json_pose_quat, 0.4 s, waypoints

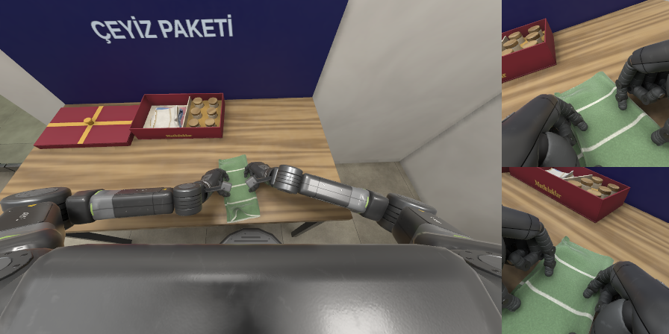R 333 10 15, -12 35 -93, 95 31 -1, 32, tips 15 14 124, 15 79 125, 6 43 74, -10 41 66, -21 39 60. L 316 92 15, 3 -36 -93, -99 -11 1, 32, tips 15 -14 124, 15 -80 126, 6 -44 74, -10 -41 66, -21 -39 59. Base. Head 0 60. Camera 62 1 616, 49 0 -87, 0 -100 0
{"right": {"position": [0.333, 0.010, 0.015], "rotation": [0.155, -0.579, -0.794, -0.106], "gripper": 0.032, "thumb": [0.015, 0.014, 0.124], "index": [0.015, 0.079, 0.125], "middle": [0.006, 0.043, 0.074], "ring": [-0.010, 0.041, 0.066], "little": [-0.021, 0.039, 0.060]}, "left": {"position": [0.316, 0.092, 0.015], "rotation": [0.128, 0.731, -0.656, 0.133], "gripper": 0.032, "thumb": [0.015, -0.014, 0.124], "index": [0.015, -0.080, 0.126], "middle": [0.006, -0.044, 0.074], "ring": [-0.010, -0.041, 0.066], "little": [-0.021, -0.039, 0.059]}, "base": [0.000, 0.000, 0.000], "head": [0.000, 1.046]}

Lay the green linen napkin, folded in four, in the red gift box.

{"right": {"position": [0.330, 0.009, 0.012], "rotation": [0.156, -0.579, -0.793, -0.104], "gripper": 0.024, "thumb": [0.015, 0.020, 0.124], "index": [0.015, 0.074, 0.125], "ring": [-0.010, 0.041, 0.065]}, "left": {"position": [0.314, 0.092, 0.011], "rotation": [0.128, 0.732, -0.656, 0.131], "gripper": 0.024, "thumb": [0.016, -0.020, 0.124], "index": [0.015, -0.075, 0.126], "ring": [-0.010, -0.041, 0.065]}}
